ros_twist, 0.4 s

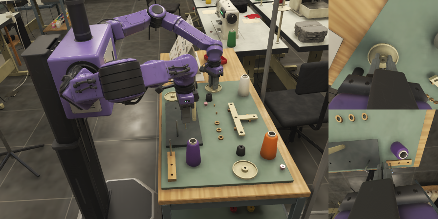R 400 -174 972, 0 -1 -100, 9 -100 1, 7. L 589 285 831, 0 0 -100, 48 -88 0, 22. Base. Camera 343 -995 1589, -2 82 -57, 100 -3 -8

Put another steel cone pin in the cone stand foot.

right_twist: {linear: {x: -0.036, y: 0.233, z: -0.060}, angular: {x: 0.00, y: 0.01, z: 0.19}}
right_gripper: {position: 0.000}
left_twist: {linear: {x: 0.000, y: 0.000, z: 0.000}, angular: {x: 0.00, y: 0.00, z: 0.00}}
left_gripper: {position: 0.000}
cmd_vel: {linear: {x: 0.000, y: 0.000}, angular: {z: 0.000}}
